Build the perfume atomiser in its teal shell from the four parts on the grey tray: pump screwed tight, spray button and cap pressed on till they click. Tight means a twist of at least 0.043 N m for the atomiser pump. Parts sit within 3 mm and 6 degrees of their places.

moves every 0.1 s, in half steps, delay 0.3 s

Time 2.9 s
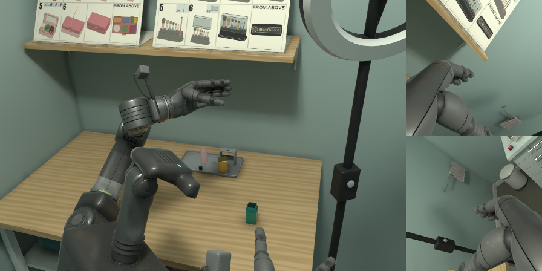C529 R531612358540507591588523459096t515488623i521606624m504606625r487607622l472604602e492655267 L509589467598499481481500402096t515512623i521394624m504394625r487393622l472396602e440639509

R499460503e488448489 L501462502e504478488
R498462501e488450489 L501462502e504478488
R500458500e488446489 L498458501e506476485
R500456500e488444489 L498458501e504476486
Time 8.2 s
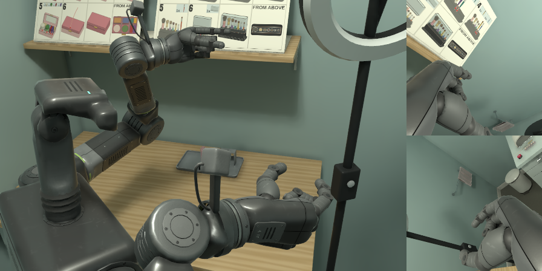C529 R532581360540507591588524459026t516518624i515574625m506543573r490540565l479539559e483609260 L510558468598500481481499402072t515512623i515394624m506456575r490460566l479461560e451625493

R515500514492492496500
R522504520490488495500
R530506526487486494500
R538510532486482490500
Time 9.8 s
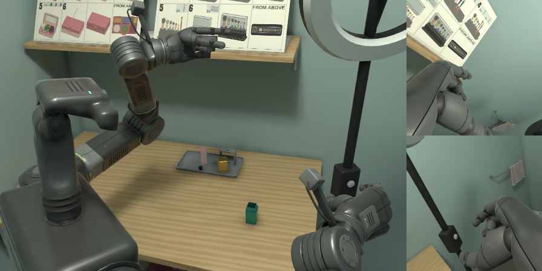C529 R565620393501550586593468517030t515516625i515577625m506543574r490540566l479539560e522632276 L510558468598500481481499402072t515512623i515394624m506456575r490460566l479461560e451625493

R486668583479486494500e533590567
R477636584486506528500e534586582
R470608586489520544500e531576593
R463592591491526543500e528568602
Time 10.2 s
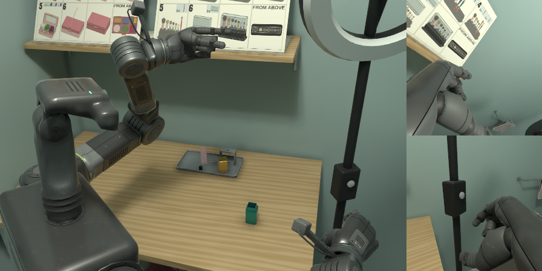C529 R566657410496566575580457542030t515516625i515578625m506543574r490540566l479539560e530651288 L510558468598500481481499402072t515512623i515394624m506456575r490460566l479461560e451625493

R457574591492530534500e525556606
R451562588495530529500e520548609
R448542583499530522500e513538607
R444530578501528516500e508530607
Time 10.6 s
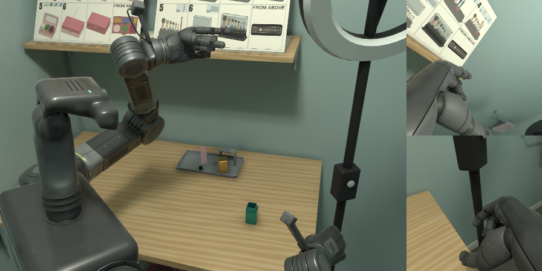C529 R557680431488569572596489526030t515516625i515578625m506543574r490540566l479539560e535666310 L510558468598500481481499402072t515512623i515394624m506456575r490460566l479461560e451625493

R441516575504528511500e504522606
R443504568506528506500e498514602
R444494559509526503500e494508595
R447488549511522501500e491504585
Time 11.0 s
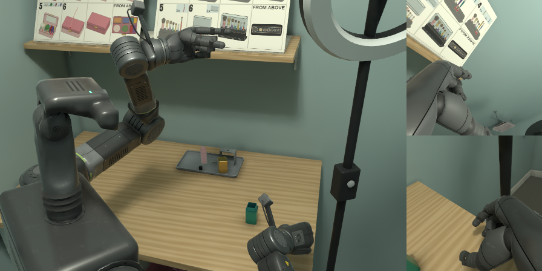C529 R547686446494567574600499508030t515516625i515578625m506543574r490540566l479539560e537673332 L510558468598500481481499402072t515512623i515394624m506456575r490460566l479461560e451624493

R449482542513520500500e488502578
R453478537514518497500e488498570
R459478529514516497500e488496559
R463478523514514497500e489496548
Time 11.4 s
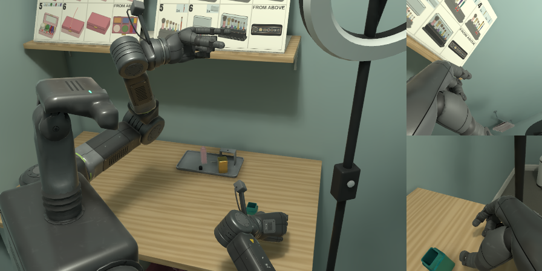C529 R535683458508560580599501489030t515516625i515578625m506543574r490540566l479539560e535674351 L510558468598500481481499402072t515512623i515394624m506456575r490460566l479461560e451624493

R470482517511510496500e490496539
R478484510509506497500e492496528
R487490504506504498500e495498516
R492494503e497498509
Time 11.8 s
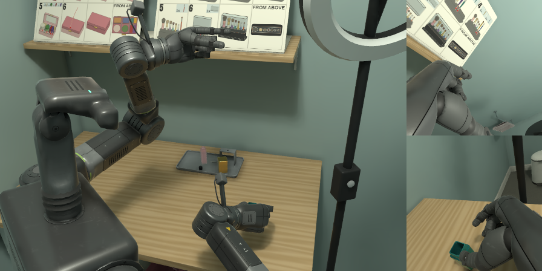C529 R529680463516552584598500481030t515516625i515578625m506543574r490540566l479539560e533673362 L510558468598500481481499402072t515512623i515394624m506456575r490460566l479461560e451624493

hold
hold
hold
hold
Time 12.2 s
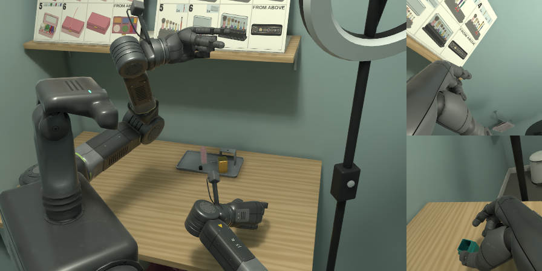C529 R527678464518550584598500479030t515516625i515578625m506543574r490540566l479539560e532673364 L510558468598500481481499402072t515512623i515394624m506456575r490460566l479461560e451624493

R499498496
R498498494
R500498494
hold
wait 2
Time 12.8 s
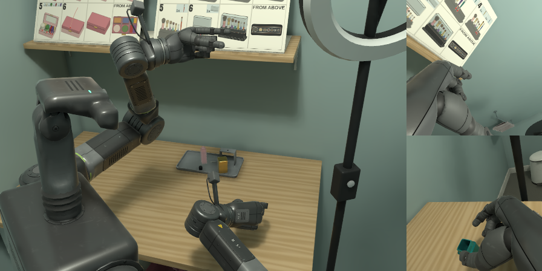C529 R527678463518550584598500479030t515516625i515578625m506543574r490540566l479539560e532673363 L510558468598500481481499402072t515512623i515394624m506456575r490460566l479461560e451624493

R499516504501504502500
R500534513501508502500
R499542515502510499500
R499540515502508499500e482514516
R501538515500506500500e486510515
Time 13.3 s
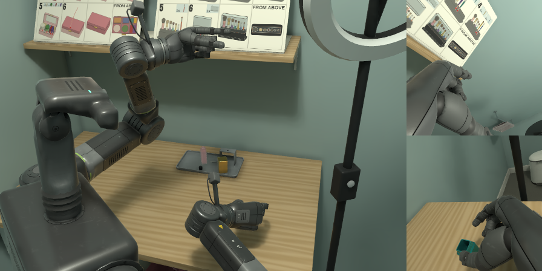C529 R528682465520550584597501476030t515516625i515578625m506543574r490540566l479539560e530675364 L510558468598500481481499402072t515512623i515394624m506456575r490460566l479461560e451624493

R504532518500504500500e488508515
R506528517
R506522517t500505500i500497500
R503518514t500507500i500495500
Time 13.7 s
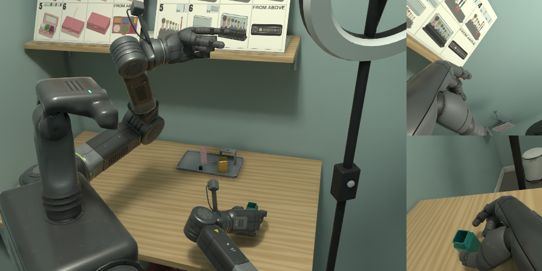C529 R528691469525550583596500471030t515516625i515578625m506543574r490540566l479539560e527678368 L510558468598500481481499402072t515512623i515394624m506456575r490460566l479461560e451624493

R503514508i500495500
R501506502t500505500i500495500
R500500500t500505500i500495500
Rt500505500i500495500
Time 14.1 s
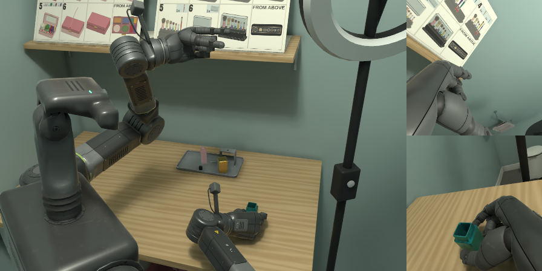C529 R529695472525550583596500471022t515521625i515573625m506543574r490540566l479539560e525679369 L510558468598500481481499402072t515512623i515394624m506456575r490460566l479461560e451624493

Rt500501500i500499500
Rt500508498i501492498m500500499r500500499l500500499
Rt501517495i502484495m500500497r500500497l500500497
Rt502522493i503479493l501500497
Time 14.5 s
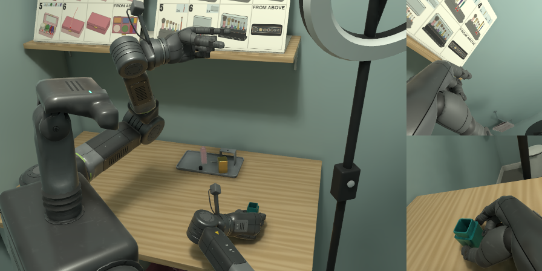C529 R529696472525550583596500471016t515525624i515569625m506543573r490540565l479539558e525679369 L510558468598500481481499402072t515512623i515394624m506456575r490460566l479461560e451624493

Ri503480494m500500497r500500497
R498496501i503479494m500500497r500500497l501501498 L497502499t500497501i500502501
R489488512500492500500m500500497l500500498 L492520515501498504500t500492502i500508502
R481480525500484500500m500500497r500500497l500500498 L488542534501494508500t500489501i500512501
R477482531500474500500m500500497r500500497l500500498e513480502 L481562549502494512500t500488500i500511500
R477488533500466500500e521478493 L475574559503494516500t500490500i500507499
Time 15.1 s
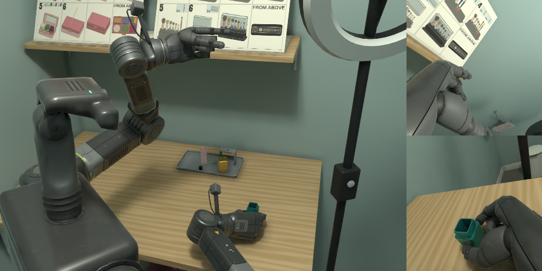C529 R528695473523550584596500473015t515526624i515569625m507543569r491540561l479540555e525679370 L510560470598501482482499402067t515509624i515399625m506456575r490460566l479461560e450626494

R479490532500462500500m500500497r499501498l500501498e521480489 L474576561503492516500t500489500i500508500
R479492530500462500500e520480489 L476576561503492516500t500488500i500512500
R480492530502462499500e518478492 L476574561503492516500t500489500i500511500
R479494532502462499500m500501498r500501499l500501499e518478496 L474576561501492516500t500490500i500510500
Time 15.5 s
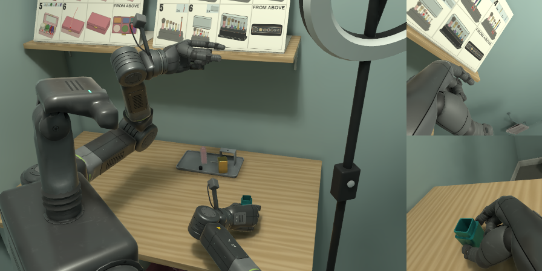C529 R523693481503550586600501496015t515526624i515569625m507543566r490540558l479540553e528675370 L505576482598512487487499401045t515494625i515412626m506456575r490460566l479461560e440638500

R480494534500462500500e517474501 L475576563501492516500t500491500i500505500
R479496532500462500500e515472506 L477576563501492516500t500498500i500505500
R481496532500462500500m500501500r500501499l500500499 L476576561501492516500t500497500i500504500
R479498532500462500500 L475576559501492516500t500497499i500505499m500500499
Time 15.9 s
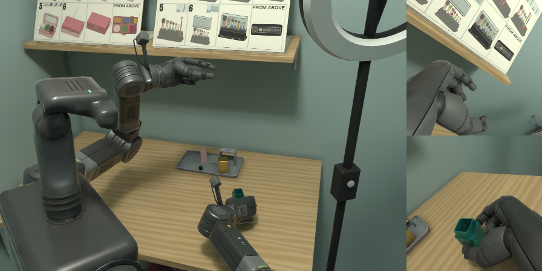C529 R518692488482550585598500520016t515526624i515569625m507544563r490541557l478541552e532670369 L500591495597522492492499400027t515482625i515424626m506456575r490460566l479461560e425650504

R478502535500460500500 L478576560501492516500t501487497i501513497m500500497r500500498l500499498e423536498
R481506532500464500500 L479576562501492516500t500499500i499500500m500501500r499500500l500499500
R491510518500478500500 L478576560501492516500i499496501m500500501r500500501l500500501
R497516503 L478578560499492517500r500500501
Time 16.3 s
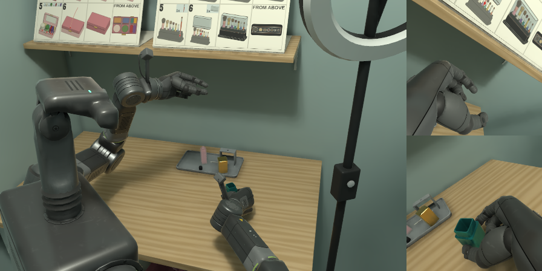C529 R512692496456550575586500550016t515526624i515569625m507545563r490542556l478542551e534663372 L494611511594535498499499400016t516475624i516433625m506456573r490460566l479461559e409660504

R499516496 L480578559499490517500
R499510496 L480578559501490516500
L482580559501492515500e451514487
L482582561499492515500e456510487
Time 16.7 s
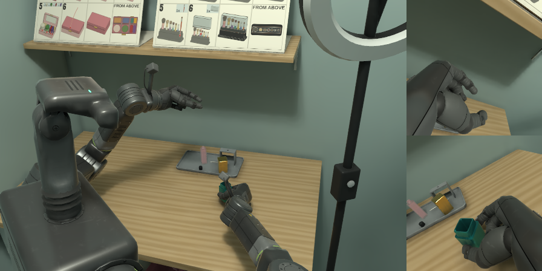C529 R510695498449550570581500559016t515526624i515569625m507545563r490542556l478542551e533662374 L490626523589545503504499400019t515477624i515429625m506456574r490460566l479461560e396665502

L486582559499492517500
L487582557499492517500
L491584554499492515500
L493584553499492515500
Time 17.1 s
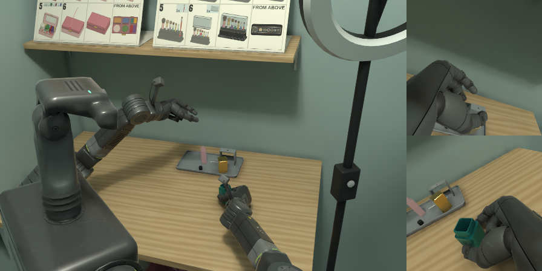C529 R510696498449550570581500559016t515526624i515569625m507545563r490542556l478542551e533662374 L486644536583555508510499400020t515477624i515429625m506456574r490460566l478461560e387668499

L498584549499492515500
L503580541499492515500e511512496
L510564528498492513500
L514548516499494509500
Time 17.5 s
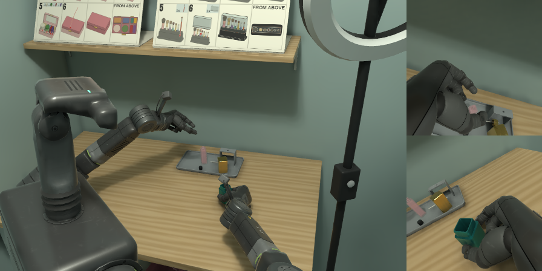C529 R510696498449550570581500559016t515526624i515569625m507545563r490542556l478542551e533662374 L484664549576564511515500401020t515477624i515429625m506456574r490460566l478461560e385672497

L510526505
hold
hold
hold
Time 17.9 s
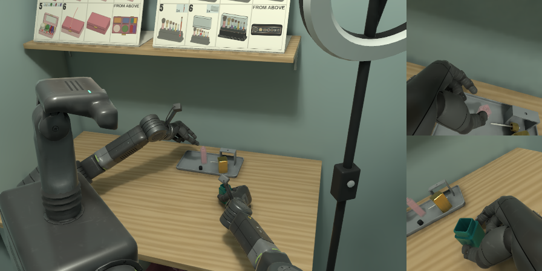C529 R510696498449550570581500559016t516526624i515569625m507545563r490542556l478542551e533663374 L486678555570570514519500402020t515477624i515429625m506456574r490460566l478461560e389674496

hold
hold
L501494496
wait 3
L509514497501500502500
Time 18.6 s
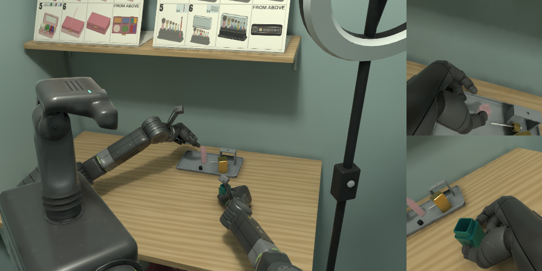C529 R510696498449550570581500559016t516526624i515569625m507545563r490542556l478542551e533663374 L486677555570570514519500402020t515477624i515429625m506456574r490460566l478461560e389674496

L520530497
L523534499
L516526499t500496500i500503500
L512520498t500494500i500505500
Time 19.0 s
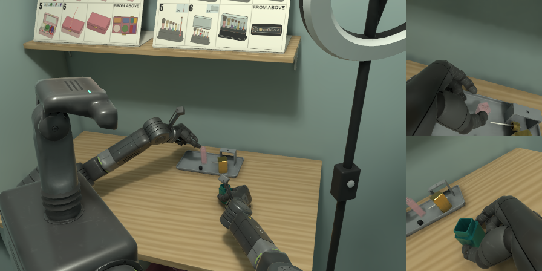C529 R510696498449550570581500559016t516526624i515569625m507545563r490542556l478542551e533663374 L488681555569571514519500402020t515477624i515429625m506456574r490460566l478461560e391676495

L508514499i500506500
Lt500495500i500506500
Lt499496500i500506500
Lt500496500i501506500
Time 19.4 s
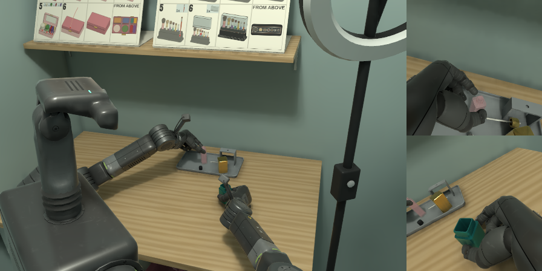C529 R510696498449550570581500559016t516526624i515569625m507545563r490542556l478542551e533663374 L491686555569571514519500402012t515472624i515434626m506456574r490460566l478461560e394678494

Lt500499499i500503499
L499498498t501494498i501506498m500500499r500500499l500500499
Lt501489496i501510496m500500497r500500497l501500497
Lt502486496i502512496
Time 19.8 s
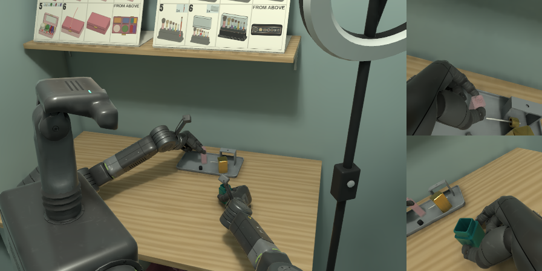C529 R510696498449550570581500559016t516526624i515569625m507545563r490542556l478542551e533663374 L491686555569571514519500402009t515471625i515438626m506456574r490460566l478461560e394678494

Lm500500497r500500497l501499497
L501494496500502500500t501488497m500500497r500500497l501500497
L505476484500508500500m500500497r500500497l500500498
L509458470500516500500m500500497r500500497l500500498
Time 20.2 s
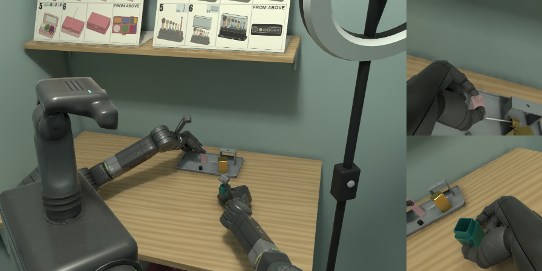C529 R510696498449550570581500559016t516526624i515569625m507545563r490542556l478542551e533663374 L491687555569571514519500402007t515469624i515438625m507456571r490460563l479461557e394678494

L513456458500526500500
L516464448500534500500m500500497r500499497l500499498e479474513
L517470444500538500500
L518474441500538500500m500500497l500499498
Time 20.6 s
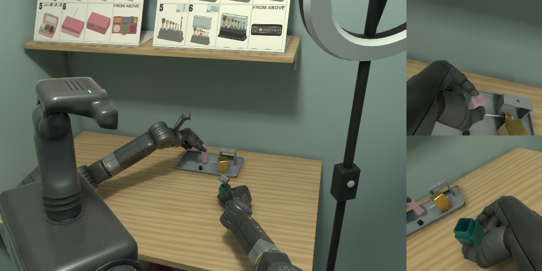C529 R510696498449550570581500559016t516526624i515569625m507545563r490542556l478542551e533663374 L493680549570571506508500400007t515469624i515438625m507456568r490460560l479460554e392676495

L520478441500538500500m500500497r500499498
Rt500520494r500501499 L520480441500538500500
L521480438500538500500
L522482440499538498500m500499499r499498499l500499499
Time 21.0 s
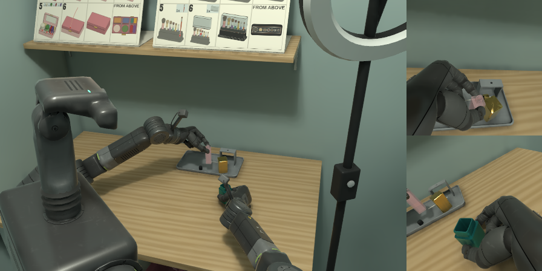C529 R510696498449550570581500559016t516526624i515569625m507545563r490542556l478542551e533662374 L497675537569571486481500402007t515469624i515438625m507456564r490459557l478459552e389671497

L522484440499538498500
L520484441500538500500
L521484438500538500500
L523486437500538500500
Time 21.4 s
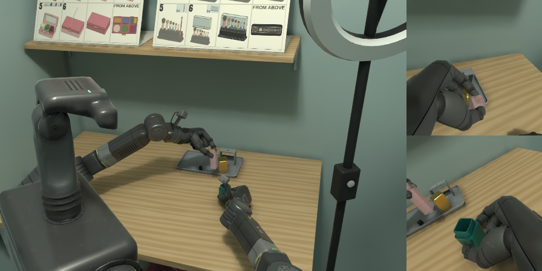C529 R510696498449550570581500559016t515526624i515569625m507545563r490543555l478542551e533662374 L502672523563571468454500411008t515469624i515438625m507455563r490457556l478458551e389670499

L523490437500538500500
L523490437500538500500
L520494441499536498500
L518498447499530498500
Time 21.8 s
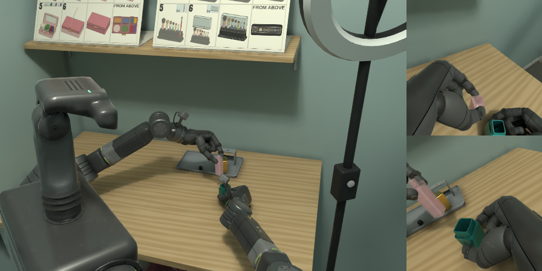C529 R510696498449550570581500559016t515526624i515569625m507545563r490543555l478542551e533662374 L506670510551571451431500427008t515469624i515438625m507455563r490457556l478458551e394669500

L511498469500518500500
hold
L499498496
hold
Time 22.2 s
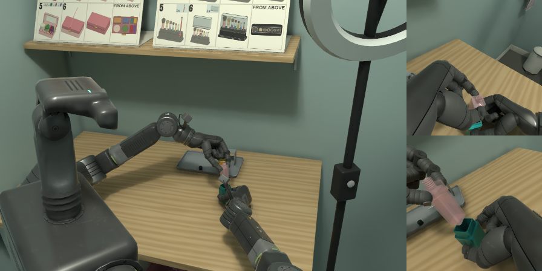C529 R510696498449550570581500559016t515526624i515569625m507545563r490543555l478542551e533662374 L510669500540570442417501444008t515469624i515438625m507455563r490457556l478458551e400670499

L499498498
L500502500497502499500
L499508498496502499500
L499510498496502499500
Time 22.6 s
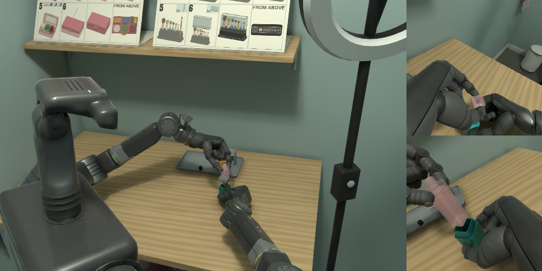C529 R510696498449550570581500559016t515526624i515569625m507545563r490543555l478542551e533662374 L510669500540570441417500444008t515469624i515438625m507455563r490457556l478458551e400670499

L499508498
L499506498497500499500
L499506498t502488496
L499508498500500500500
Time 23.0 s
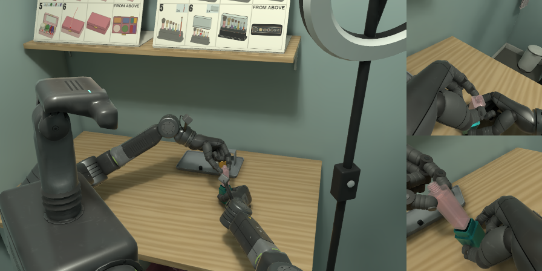C529 R510696498449550570581500559016t515526624i515569625m507545563r490543555l478542551e533662374 L510672500540569439416499445008t515469624i515438625m507455563r490457556l478458551e400671499

L499508496
R499498498 L499496498500500500500
L501496497
hold
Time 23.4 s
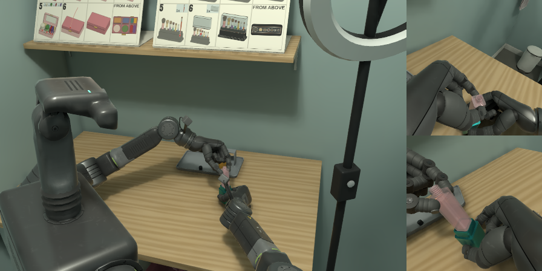C529 R510696498449550570581500558016t515526624i515569625m507545563r490543555l478542551e533662374 L509673500540568439417500445008t516469624i516439625m507455563r490457556l478458551e400672498

hold
hold
hold
L499518496501500502500
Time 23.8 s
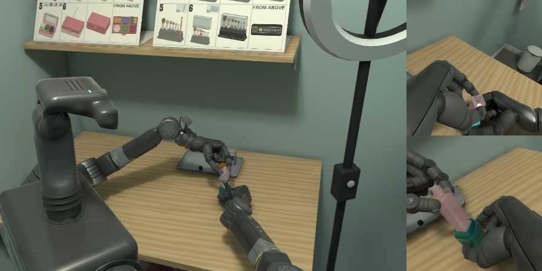C529 R510696498449550570581500559016t515526624i515569625m507545563r490543555l478542551e533662374 L510673500540568438416499445008t516469624i516439625m507455563r490457556l478458551e400672498

L499538496
L499548496
L499544496
L499534496
